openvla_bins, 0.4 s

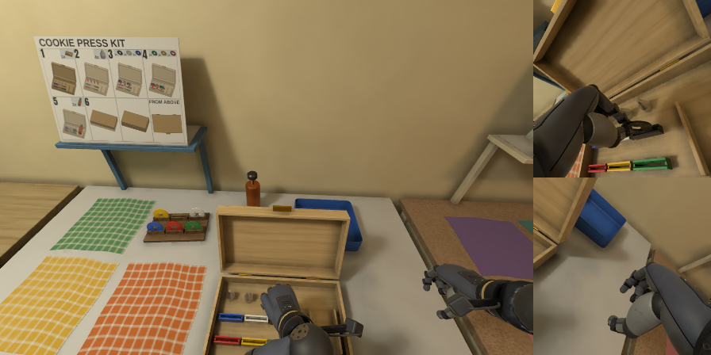R 379 275 518, 0 79 61, 3 -61 79, 27, tips 15 18 124, 15 76 125, 6 44 75, -10 40 66, -22 39 59. L 34 333 568, -14 70 70, 21 71 -67, 0, tips 17 -39 125, 20 -51 126, 6 -45 63, -10 -43 56, -22 -42 51. Base. Head 1 38. Camera 689, 0 -79 -62

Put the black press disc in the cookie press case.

128 128 128 128 128 128 71 128 128 128 128 128 128 128 128 128 128 128 128 128 128 128 128 134 133 128 128 128 0 128 128 128 128 128 128 128 128 128 128 128 128 128 128 128 128 128 128 128 128
